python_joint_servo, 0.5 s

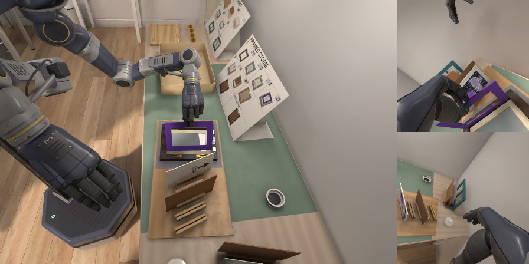R joints -63 83 53 105 -69 -97 -31, 486 -91 355, 0 0 -100, 100 0 0, 96, tips 15 -12 123, 21 106 124, 4 106 125, -13 107 122, -28 104 102. L joints 58 37 -36 80 81 -90 -73, 512 283 155, 26 -32 -91, -41 82 -41, 0, tips 15 -40 124, 24 -53 125, 5 -53 125, -10 -43 56, -22 -41 51. Torso joints 608. Base. Camera 732 -178 765, -22 57 -79, 89 45 8
right.servo_j([-1.099, 1.449, 0.920, 1.826, -1.212, -1.697, -0.541])
right.gripper.move(0.096)
right.move_thumb(0.015, -0.012, 0.123)
right.move_index(0.021, 0.106, 0.124)
right.move_middle(0.004, 0.106, 0.125)
right.move_ring(-0.013, 0.107, 0.122)
right.move_little(-0.028, 0.104, 0.102)
left.servo_j([1.009, 0.653, -0.622, 1.390, 1.419, -1.575, -1.266])
left.gripper.move(0.000)
left.move_thumb(0.015, -0.040, 0.124)
left.move_index(0.024, -0.053, 0.125)
left.move_middle(0.005, -0.053, 0.125)
left.move_ring(-0.010, -0.043, 0.056)
left.move_little(-0.022, -0.041, 0.051)
torso.move(0.608)
base.move(0.000, 0.000, 0.000)

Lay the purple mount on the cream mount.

left.servo_j([1.018, 0.625, -0.628, 1.396, 1.403, -1.572, -1.287])
left.move_thumb(0.017, -0.056, 0.118)
left.move_index(0.022, -0.047, 0.122)
left.move_middle(0.005, -0.044, 0.120)
left.move_ring(-0.010, -0.042, 0.056)
left.move_little(-0.021, -0.041, 0.051)
